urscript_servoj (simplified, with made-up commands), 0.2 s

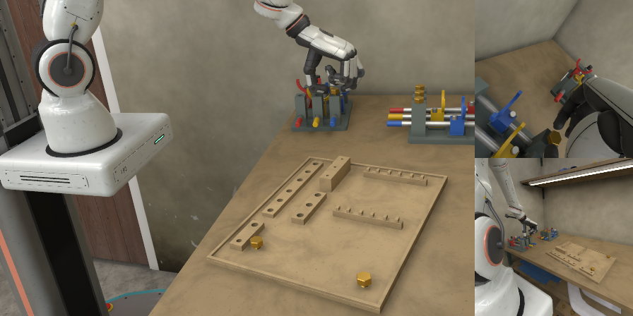R joints -45 26 108 -63 28 73, 548 410 96, 0 -2 -100, 98 21 0, 14, tips 24 41 154, 24 92 157, 9 62 105, -14 57 94, -31 55 85. Torso joints 546. Base. Camera 798 -848 541, -36 83 -42, 93 34 -13
servoj([-0.7900, 0.4578, 1.8827, -1.0982, 0.4903, 1.2798])
rq_move(228)
set_thumb([0.024, 0.041, 0.154])
set_index([0.024, 0.092, 0.157])
set_middle([0.009, 0.062, 0.105])
set_ring([-0.014, 0.057, 0.094])
set_little([-0.031, 0.055, 0.085])
set_torso([0.546])
set_base([0.000, 0.000, 0.0000])

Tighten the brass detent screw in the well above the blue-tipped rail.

servoj([-0.7572, 0.4436, 1.9063, -1.0464, 0.3754, 1.1933])
set_index([0.024, 0.091, 0.156])
set_middle([0.008, 0.062, 0.105])
set_little([-0.030, 0.055, 0.084])
set_base([0.000, 0.000, -0.0001])
